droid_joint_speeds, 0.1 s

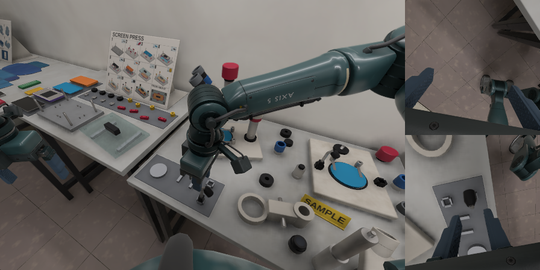R joints 107 24 -105 117 -82 74 35, 359 -36 876, 4 4 -100, -82 57 -1, 34. L joints 99 74 -96 110 93 -92 36, 408 362 887, -1 1 -100, 0 -100 -1, 110. Torso joints 298. Base. Camera 113 -9 1234, 75 -9 -65, -12 -99 0

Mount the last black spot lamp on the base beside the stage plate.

[0.00, 0.00, 0.00, 0.00, 0.00, 0.00, 0.00, 0.69, 0.00, 0.00, 0.00, 0.00, 0.00, 0.00, 0.00, 0.00, 0.000, 0.000, 0.000, 0.00]
